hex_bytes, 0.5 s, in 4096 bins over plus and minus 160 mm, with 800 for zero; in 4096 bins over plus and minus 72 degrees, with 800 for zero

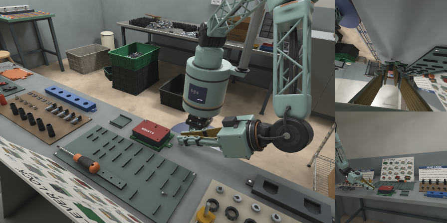R 88 492 561, -71 50 49, -57 0 -82, 17. Base. Camera 1386, 3 56 83, 100 -5 0

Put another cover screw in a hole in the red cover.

8BD7FE8717FF7F97F2E78800800800
